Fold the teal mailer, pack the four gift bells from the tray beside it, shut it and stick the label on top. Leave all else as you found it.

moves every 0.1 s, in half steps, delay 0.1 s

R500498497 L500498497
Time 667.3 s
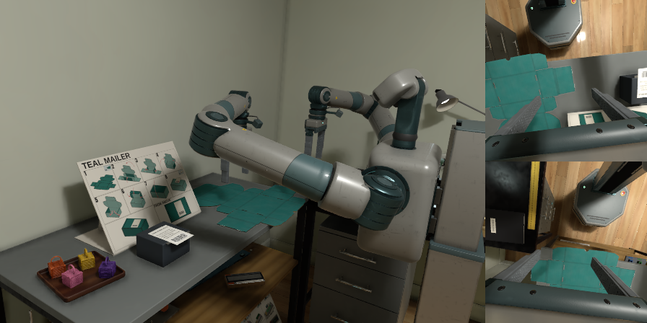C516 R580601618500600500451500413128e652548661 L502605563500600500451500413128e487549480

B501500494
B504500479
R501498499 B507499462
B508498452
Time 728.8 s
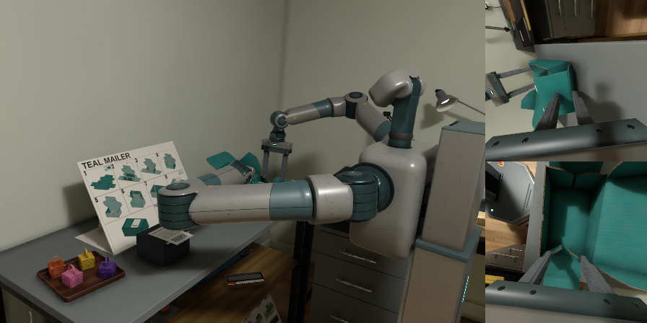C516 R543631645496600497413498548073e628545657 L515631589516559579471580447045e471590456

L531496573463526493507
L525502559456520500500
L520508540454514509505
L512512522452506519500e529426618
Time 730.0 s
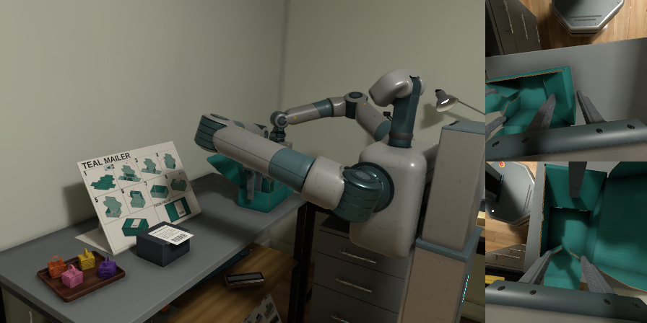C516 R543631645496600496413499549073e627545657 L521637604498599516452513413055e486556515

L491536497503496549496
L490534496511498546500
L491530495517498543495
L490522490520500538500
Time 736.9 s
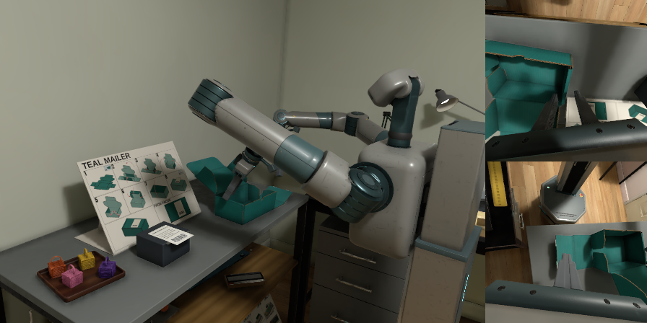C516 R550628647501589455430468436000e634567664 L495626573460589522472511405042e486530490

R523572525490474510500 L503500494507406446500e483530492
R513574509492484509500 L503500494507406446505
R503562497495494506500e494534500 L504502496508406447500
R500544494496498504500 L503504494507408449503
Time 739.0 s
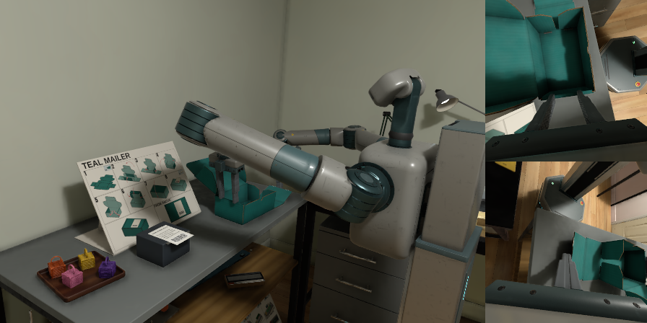C516 R550647647496579438450445433000e634582665 L496630573509599512580500440056e478544483

R450468439468500525500
R462448450475500521500
R465440453481500515500
R457434443482500513500e489494498
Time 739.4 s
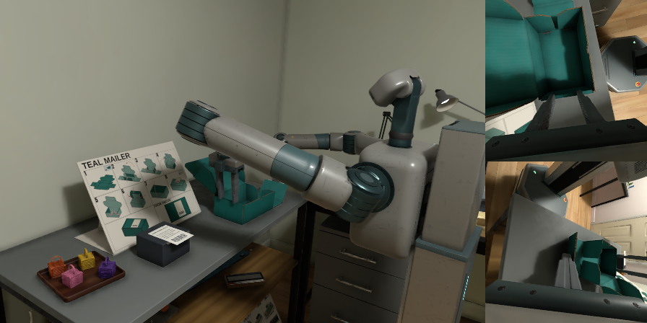C516 R543640638486565426459428444000e634588664 L496630573508599512580500440056e478543483

R458448442485504513512
R454460435491510516500
R452474431502518516532
R454482429515524514500
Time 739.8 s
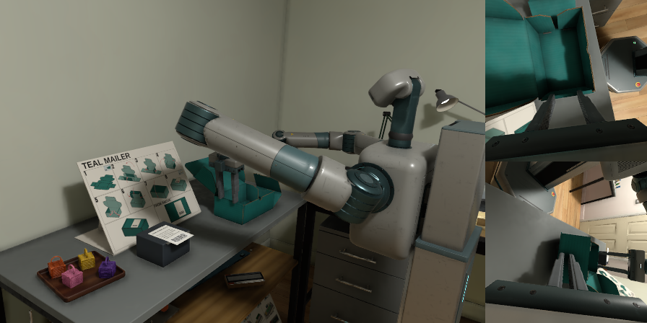C516 R536632628478558422464421451026e633588664 L496630573509599512580500440056e478544483

R455490431526528508515
R455496431534528505500e509442503 Le496514510
R463500440541524497507
R472504454543516489500
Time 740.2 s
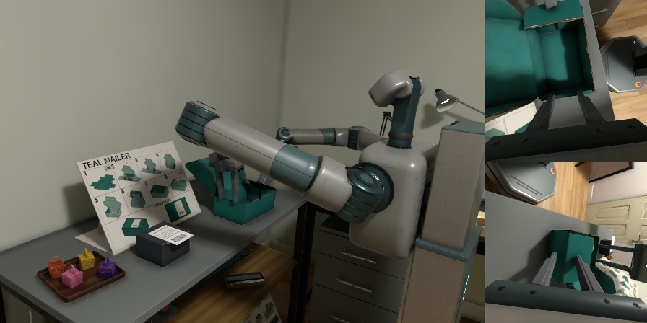C516 R528630616463568437459427445055e637583665 L496630573509599512580500440056e478544483

R482510472543510480505
R488514483542504473500
R494516495543502469500
R497516497543500469500
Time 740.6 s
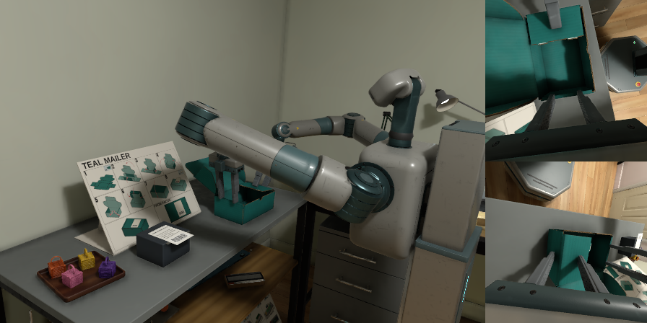C516 R525631611469586459448448432059e629568663 L496630573509599512580500440056e478544483

R497520500546502472500e409428456
R499524501547502476500e415432453
R497528503549504483496e421434450
R499532504551504493500e431448454
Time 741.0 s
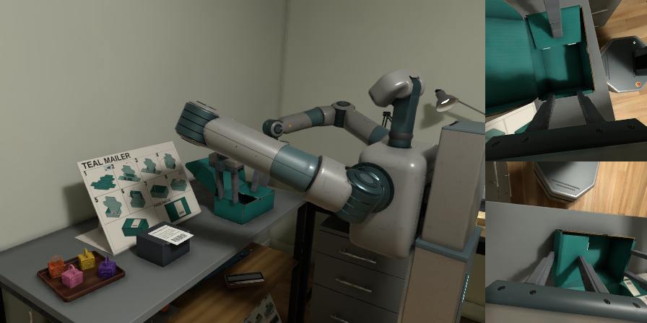C516 R525635611483597484442477422059e614556656 L496630573509599512580500440056e478544483

R499534507550504505500e446458461
R500536508547502517500
R500534508541502527495
R500532508534502531500
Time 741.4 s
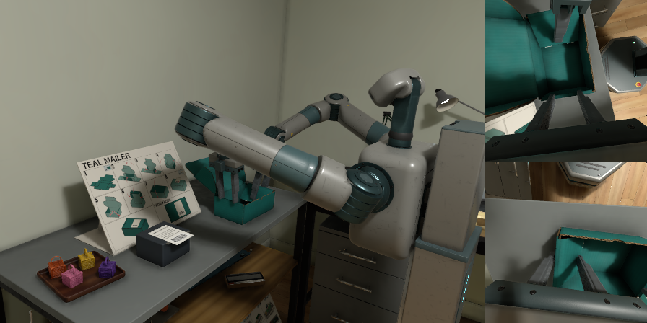C516 R524641612479597514440498420050e604547649 L496630573509599512580500440056e478544483

R503524511529500533496
R506516517525500532500
R509506520521500528495
R511502521518500522500
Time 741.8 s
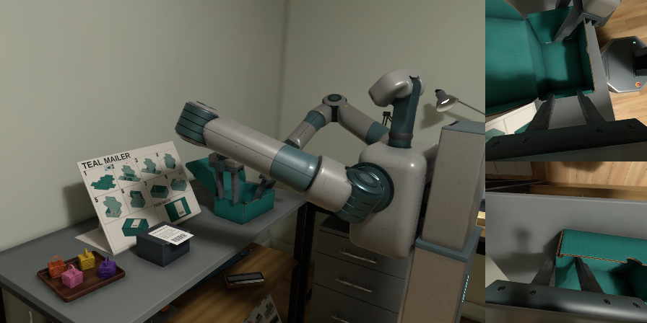C516 R525645614460587530440500420042e603548649 L496630573509599512580500440056e478544483

R508500515512500514482
R506500508
hold
R503502506
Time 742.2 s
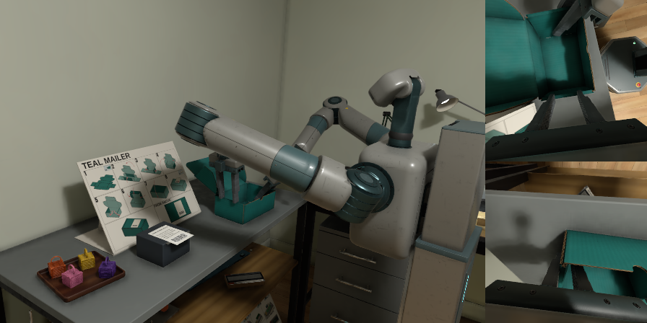C516 R526645616453581535440500420025e605551650 L496630573509599513580500440056e478544483

R502502504500500500484 L500520492
L500504492
L510488510496500502494
L527472536
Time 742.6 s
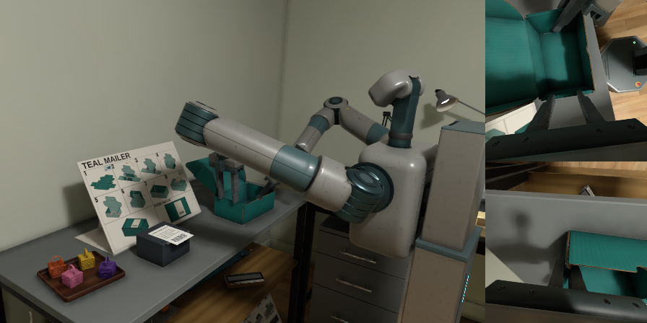C516 R526645616452581535440499420009e606551651 L496630573509599512580500440056e478544483

R501502501501502499500 L543468568496502504492
L555474590496502504500e540476606
R503502500 L563488600495500506492
L564494604496500504500
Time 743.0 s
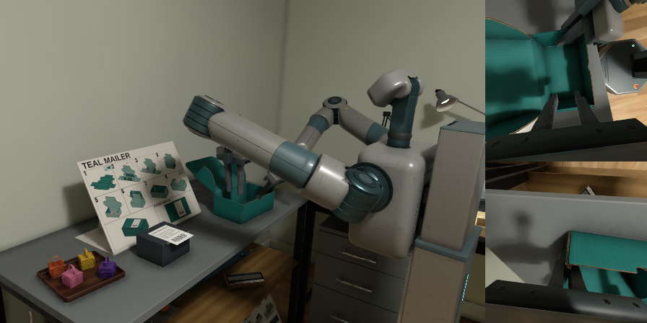C516 R526645616453581535440500420009e606551651 L503626585508599509580500439034e482540494

L563496603496500504492
L561498601497500503500
L563498603497500503492
L563498603497500503500
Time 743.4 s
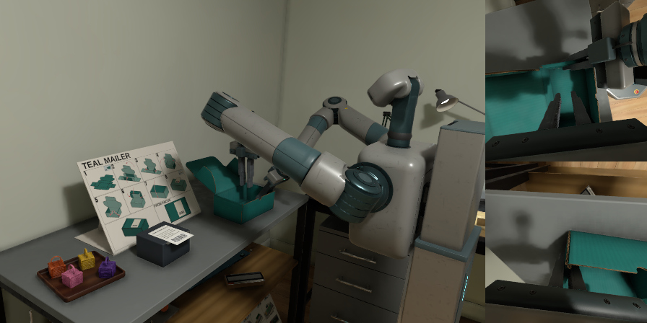C516 R526645616453581536440500420009e605551651 L513625603505600506580499440018e492540515

L555504587499500504500
L539518561499500504500e549520571
L519530532e527520542
L506536511
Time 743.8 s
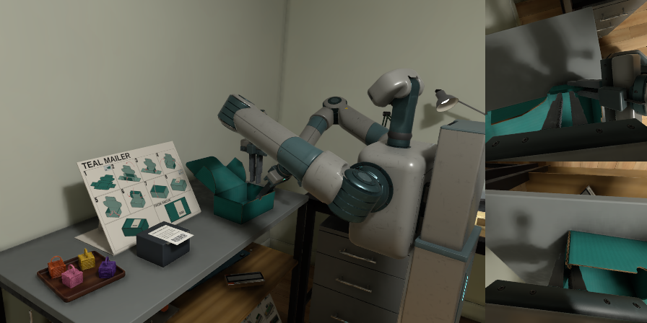C516 R526645616453581535440500420009e605551650 L522627618503600504580500440018e502543532

L500538500
R500504497 L498538496
R500506497 L498542496
R500508497 L498548496
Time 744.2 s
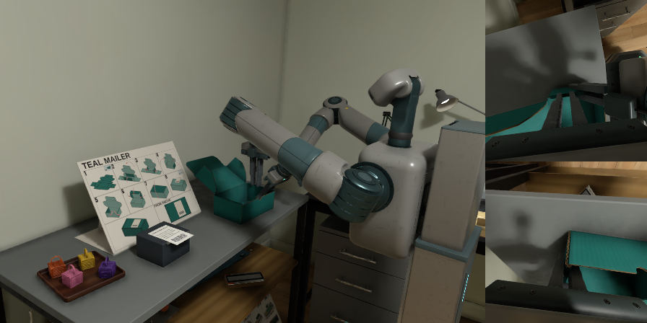C516 R526645616453581536440500420010e605551651 L522630619503600505580501440018e503545534

R500510497 L498550496
R500512497 L498550496
R500514497
hold
